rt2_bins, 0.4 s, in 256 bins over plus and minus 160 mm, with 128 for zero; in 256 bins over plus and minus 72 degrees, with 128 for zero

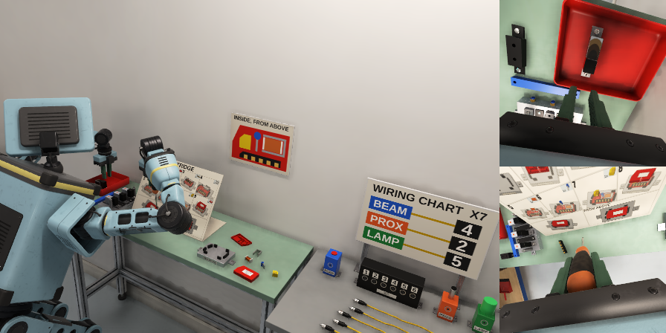R 380 -293 250, 26 21 -94, 6 -98 -20, 29. L 540 190 97, 0 0 -100, 100 1 0, 22. Base. Camera -694 -1318 979, 81 44 -40, 50 -86 6

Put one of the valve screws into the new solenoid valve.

0 128 128 128 128 128 128 255 131 135 109 128 128 129 205 128 128 128
